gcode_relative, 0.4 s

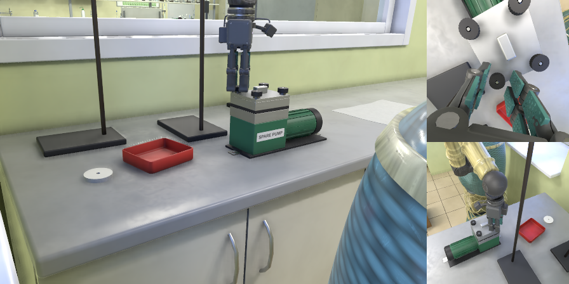R 733 -260 169, 0 0 -100, -73 68 0, 36. Camera 33 302 320, 77 -54 -32, -57 -82 2

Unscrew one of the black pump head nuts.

G91 G1 X0.1 Y-0.2 Z-3.2 A0.0 B0.2 C0.0 S0.0
